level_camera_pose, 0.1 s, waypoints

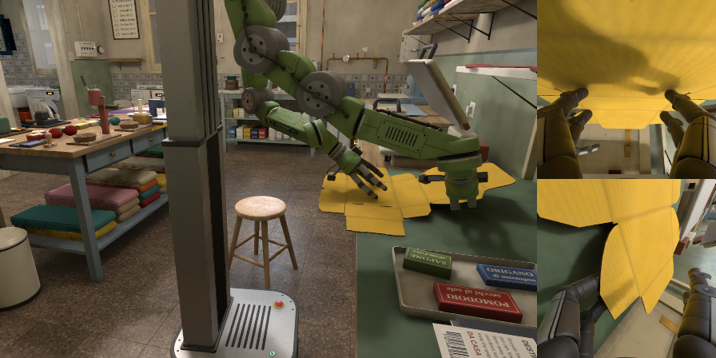R 508 332 823, 50 60 62, 14 -77 63, 100, tips 15 -26 147, 18 90 139, -18 90 139, -18 -16 147. L 343 369 1009, 77 61 -18, 23 0 97, 106, tips 18 61 146, 18 -61 146, -18 -60 147, -18 60 147. Base. Camera 1218, 0 33 94, 100 0 0
R627583456550560562514423563100t500500500i500500500m500500500r500500500 L586592502577561482523500597106t500500500i500500500m500500500r500500500 B500500500

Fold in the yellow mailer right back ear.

R625580456549560563510424564081t507521495m500501500r500503499 L585593503577561482523500597105t501498500 B500500499
